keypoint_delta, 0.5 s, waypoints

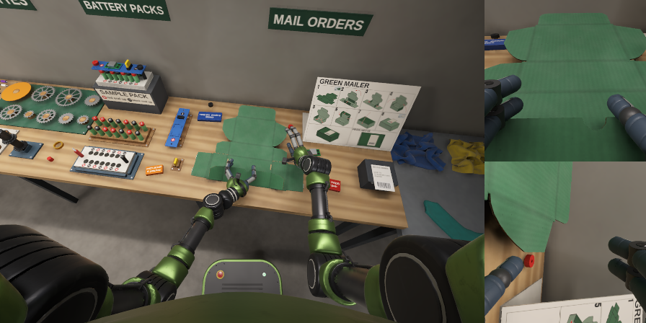R 209 772 562, -28 16 95, -13 -98 13, 81, tips 0 -50 145, 12 49 147, -12 49 147. L 0 831 455, 17 21 96, 98 10 -19, 81, tips 0 50 146, 12 -49 147, -12 -48 147. Base. Head 0 60. Camera 878, 0 87 50, 100 0 0

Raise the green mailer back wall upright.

R545552552453461502377510410t500500500i500500500m500500500 L500507497506505497496500501t500505500i500500500m500499500 B500500500
